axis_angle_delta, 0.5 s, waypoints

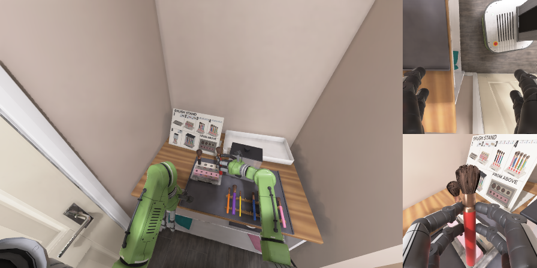R 621 -71 1019, 66 66 -36, 65 -74 -15, 13, tips 19 -15 146, 18 14 146, -18 15 146, -18 -15 146. L 365 131 987, 3 -5 -100, -98 20 -4, 126, tips 18 74 147, 18 -74 147, -18 -74 147, -18 74 147. Base. Camera 118 5 1603, 78 5 -62, 6 -100 0

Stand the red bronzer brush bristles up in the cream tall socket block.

right position: 4.8 7.1 -0.9; rotation: 0.39 -0.91 0.18 21.4; gripper: 0.0; thumb: 0.0 1.4 -0.6; index: 0.0 -1.9 -0.8; middle: 0.0 -1.7 -0.7; ring: 0.0 2.0 -0.9
left position: 0.0 0.0 0.0; rotation: -0.89 0.45 -0.01 0.1
base: 0.0 0.0 0.0
